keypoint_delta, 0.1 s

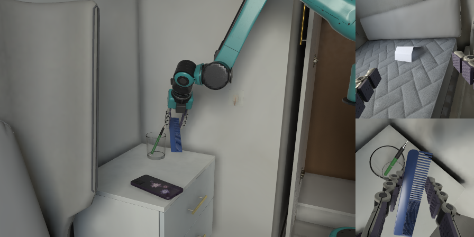R -7 318 1147, -13 80 59, 99 7 12, 39. L 399 72 404, -94 29 -15, -11 14 98, 116. Camera 468, 0 25 97, 100 -1 0

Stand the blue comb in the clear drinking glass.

R483473503488466529475465538 L500500500500500500500500500
